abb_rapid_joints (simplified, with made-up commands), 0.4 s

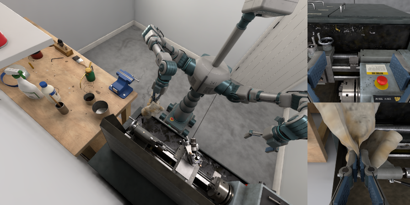R joints 144 34 -113 96 115 -82 50, 518 -154 1174, 33 2 -94, -9 100 -1, 2. L joints -7 134 32 88 134 -103 21, 410 380 1233, 0 0 -100, 0 100 0, 96. Torso joints 296. Base. Camera 916 21 1837, -50 -22 -84, -59 79 15
T_ROB_R: MoveAbsJ [143.9,34.4,-112.9,96.0,114.6,-81.9,50.0], v10, fine, tool0;
T_ROB_R: g_MoveTo 2.3;
T_ROB_L: MoveAbsJ [-6.9,134.2,31.9,88.3,133.9,-102.6,20.8], v10, fine, tool0;
T_ROB_L: g_MoveTo 96.0;
Set_torso [295.8];
Set_base [0.0,0.0,0.0];

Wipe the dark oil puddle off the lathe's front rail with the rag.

T_ROB_R: MoveAbsJ [140.0,24.3,-113.9,94.6,107.1,-71.6,59.2], v300, fine, tool0;
T_ROB_R: g_MoveTo 0.0;
T_ROB_L: MoveAbsJ [-6.9,134.1,31.9,88.5,133.8,-102.5,20.9], v10, fine, tool0;
Set_base [0.0,0.1,0.0];
